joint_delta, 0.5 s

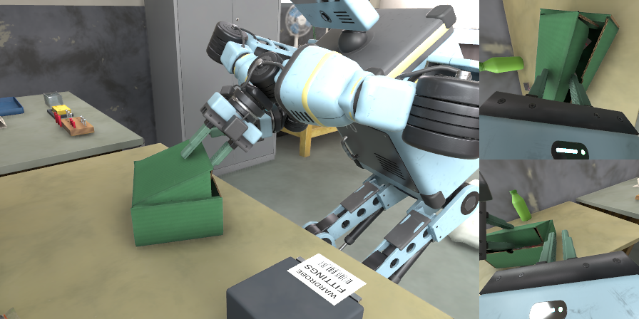R joints 146 1 -113 121 26 -111 124, 532 13 893, 99 -6 -12, -6 -100 1, 13. L joints 139 43 -92 117 59 -75 -18, 610 151 884, 69 -9 -72, -71 9 -70, 42. Torso joints 231. Base. Camera 767 787 1143, -33 -87 -37, -93 36 0

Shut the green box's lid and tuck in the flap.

R496498496498498501502500 L496506488509483513513499 T502 B500500500
